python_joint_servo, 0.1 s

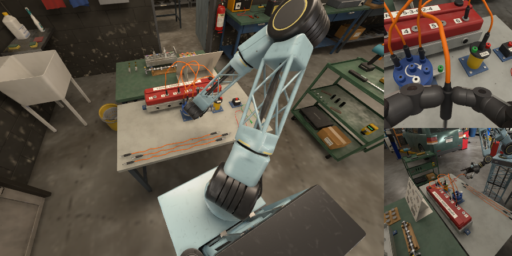R joints 57 45 54 142 43 -66 48, 625 -203 271, 63 -49 -61, -59 -81 4, 7, tips 0 -17 156, 30 107 171, 0 13 159, -30 95 177. Torso joints 632. Base. Camera 5 170 974, 53 -27 -81, -45 -89 0
arm.servo_j([1.002, 0.777, 0.939, 2.471, 0.746, -1.144, 0.843])
arm.gripper.move(0.007)
arm.move_thumb(0.000, -0.017, 0.156)
arm.move_index(0.030, 0.107, 0.171)
arm.move_middle(0.000, 0.013, 0.159)
arm.move_ring(-0.030, 0.095, 0.177)
torso.move(0.632)
base.move(0.000, 0.000, 0.000)

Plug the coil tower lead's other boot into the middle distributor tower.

arm.servo_j([1.019, 0.835, 0.879, 2.463, 0.398, -1.249, 0.896])
arm.gripper.move(0.000)
arm.move_thumb(0.000, 0.000, 0.147)
arm.move_index(0.030, 0.109, 0.170)
arm.move_middle(0.000, -0.015, 0.140)
arm.move_ring(-0.030, 0.094, 0.177)
